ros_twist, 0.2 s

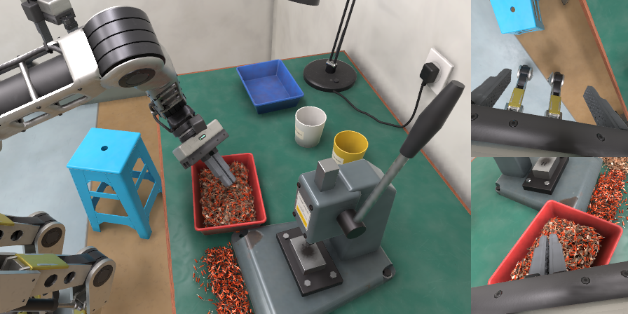R 387 -469 88, -11 -76 -64, -99 14 0, 2. L 403 -3 265, 0 0 -100, 0 -100 0, 110. Camera 1 -765 688, 55 39 -74, 55 -83 -3

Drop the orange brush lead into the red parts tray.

right_twist: {linear: {x: 0.017, y: 0.068, z: -0.051}, angular: {x: 0.00, y: 0.00, z: 0.04}}
right_gripper: {position: 0.004}
left_twist: {linear: {x: 0.000, y: 0.000, z: 0.000}, angular: {x: 0.00, y: 0.00, z: 0.00}}
left_gripper: {position: 0.110}
